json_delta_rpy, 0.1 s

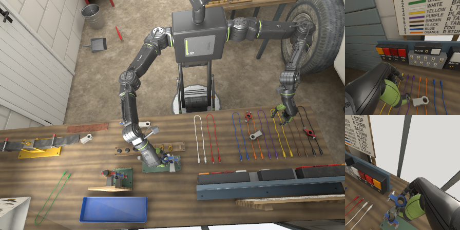R 695 -214 278, -9 43 -90, 98 18 -1, 15, tips 15 26 124, 16 66 126, 7 45 63, -10 43 56, -22 42 51. L 511 376 214, 27 -38 -89, -81 -59 0, 24, tips 15 -20 124, 15 -74 125, 7 -43 74, -10 -41 65, -21 -40 59. Base. Camera 866 -91 1167, -41 -8 -91, 3 99 -11

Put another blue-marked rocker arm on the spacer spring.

{"right": {"position": {"x": -5.9, "y": 2.9, "z": -0.8}, "rotation": {"roll": 0.2, "pitch": -0.3, "yaw": -0.8}, "grip": 0.00}, "left": {"grip": 0.26}}
